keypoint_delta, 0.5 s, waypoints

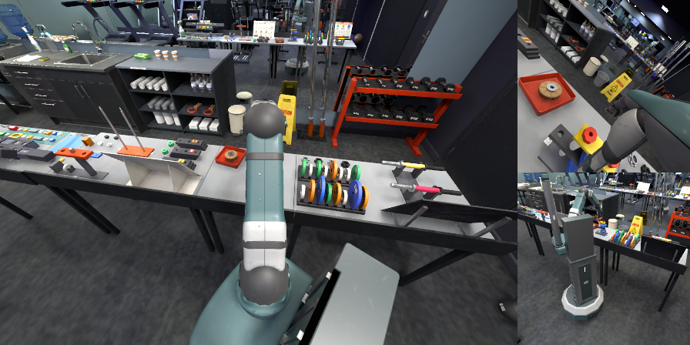R -3 619 800, -5 100 0, 7 0 100, 67, tips 15 -10 124, 16 102 125, 6 43 73. Base. Head -52 46. Camera 1641, 0 72 69, 100 0 0

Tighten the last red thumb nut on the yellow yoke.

R480455412517499495503499504t500497499i501504498m500500501 B500500500
